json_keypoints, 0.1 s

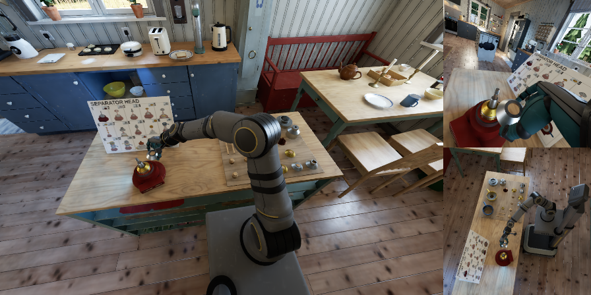R 444 395 181, -20 40 -90, 74 66 13, 35, tips 13 6 104, 12 71 105, 5 37 59. Base. Head -8 52. Camera 14 148 724, 61 -9 -79, -15 -99 0
{"arm": {"points": [467.7, 347.5, 288.3, 423.5, 377.4, 177.3, 464.2, 413.4, 184.3], "thumb": [12.8, 6.3, 104.1], "index": [12.4, 71.0, 105.1], "middle": [5.2, 36.5, 59.4]}, "base": [0.0, 0.0, 0.000], "head": [-0.148, 0.908]}

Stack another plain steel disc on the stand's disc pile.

{"arm": {"points": [465.5, 409.8, 289.3, 428.2, 445.6, 179.2, 457.8, 472.1, 185.1], "thumb": [12.3, 9.4, 104.2], "index": [12.8, 68.2, 105.1], "middle": [5.2, 36.6, 59.3]}}
